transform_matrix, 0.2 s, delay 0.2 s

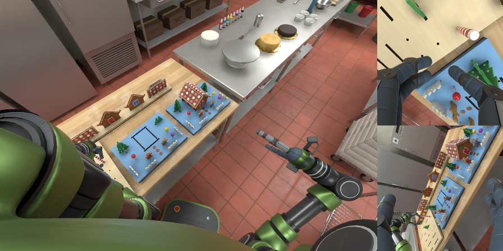R 416 -192 1247, 57 74 -36, 22 -56 -80, 126, tips 0 -75 146, 12 74 147, -12 74 147. L 228 512 1003, -4 0 -100, 97 25 -4, 23, tips 0 21 145, 12 -20 146, -12 -20 147. Base. Camera 97 18 1773, 50 13 -86, 26 -97 0
right matrix: 0.793 0.219 0.568 0.416 -0.374 -0.560 0.739 -0.192 0.480 -0.799 -0.362 1.247; gripper: 0.126; thumb: 0.000 -0.075 0.146; index: 0.012 0.074 0.147; middle: -0.012 0.074 0.147
left matrix: -0.254 0.966 -0.041 0.228 0.967 0.254 -0.004 0.512 0.007 -0.040 -0.999 1.003; gripper: 0.023; thumb: 0.000 0.021 0.145; index: 0.012 -0.020 0.146; middle: -0.012 -0.020 0.147
base: 0.000 0.000 0.000

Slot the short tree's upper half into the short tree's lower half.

right matrix: 0.793 0.220 0.568 0.417 -0.375 -0.560 0.739 -0.192 0.481 -0.799 -0.362 1.247
left matrix: -0.709 0.699 -0.097 0.163 0.706 0.700 -0.111 0.563 -0.010 -0.147 -0.989 0.981; gripper: 0.024; thumb: 0.000 0.022 0.145
